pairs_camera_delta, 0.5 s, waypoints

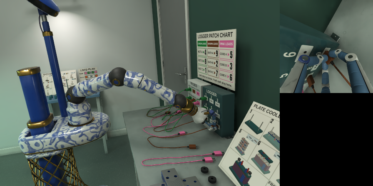R 400 173 1077, 80 53 28, -57 82 9, 11, tips 0 -4 139, 17 6 144, -17 6 144. Base. Camera 547, -10 -96 -26

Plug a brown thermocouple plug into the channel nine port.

position x=-2 y=+2 z=+0 rotation rx=+0.0 ry=+0.2 rz=-0.4 grip=+5 thumb thumb_x=+0 thumb_y=-4 thumb_z=+1 index index_x=+2 index_y=+1 index_z=+0 middle middle_x=-2 middle_y=+1 middle_z=+0 | base forward=+0 left=+0 turn_left=+0.1
